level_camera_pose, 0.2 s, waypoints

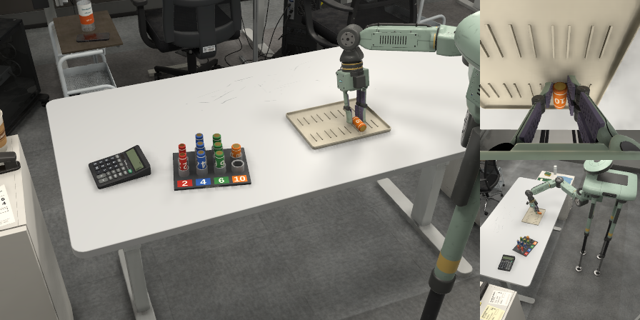R 349 927 1436, 11 95 -29, 93 0 36, 25. Base. Camera 956, -1 61 80, 100 1 0
R587732609511595471593500536025 B500500500

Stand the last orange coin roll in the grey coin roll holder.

R587731609511595471593500536015
